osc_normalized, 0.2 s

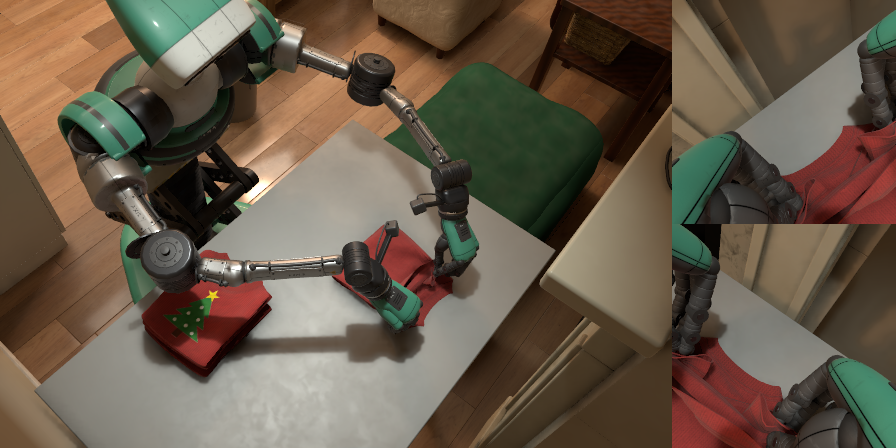R 712 -37 821, -14 22 -97, 99 13 -11, 0, tips 16 40 124, 22 54 126, 4 53 124, -13 49 122, -28 50 109. L 728 95 822, -16 -20 -97, -96 27 10, 0, tips 14 -46 123, 22 -50 126, 2 -52 126, -13 -49 122, -28 -50 109. Base. Camera 901 -596 1952, -31 47 -83, 79 61 5

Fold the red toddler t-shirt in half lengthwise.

[0.015, 0.000, 0.004, 0.005, -0.021, -0.014, 0.57, -0.014, -0.190, 0.048, 0.004, 0.138, 0.024, -0.003, 0.079, 0.011, 0.000, 0.072, -0.001, 0.002, 0.090, 0.000, 0.017, -0.002, -0.003, -0.009, -0.038, 0.014, 0.61, -0.011, 0.188, 0.049, 0.002, -0.136, 0.021, -0.005, -0.108, 0.019, 0.005, -0.069, -0.005, 0.002, -0.102, 0.006, 0.000, 0.000, 0.000]
